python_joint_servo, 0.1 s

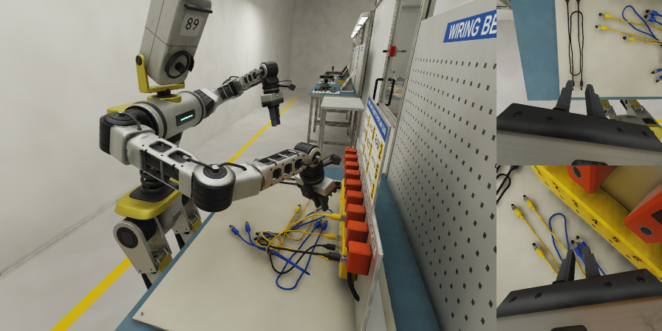R joints 75 17 -80 77 73 -66 5, 551 20 89, 26 36 -90, 81 -58 0, 17. L joints 147 86 -121 126 -76 99 -151, 331 340 261, 19 -4 -98, -21 -98 0, 24. Torso joints 444. Base. Camera 553 -764 530, -27 88 -38, 95 30 0
right.servo_j([1.311, 0.299, -1.389, 1.352, 1.270, -1.159, 0.079])
right.gripper.move(0.017)
left.servo_j([2.571, 1.495, -2.107, 2.203, -1.330, 1.730, -2.637])
left.gripper.move(0.024)
torso.move(0.444)
base.move(0.000, 0.000, 0.000)

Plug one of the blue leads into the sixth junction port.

right.servo_j([1.248, 0.342, -1.403, 1.334, 1.256, -1.067, 0.008])
left.servo_j([2.571, 1.497, -2.108, 2.203, -1.331, 1.729, -2.638])
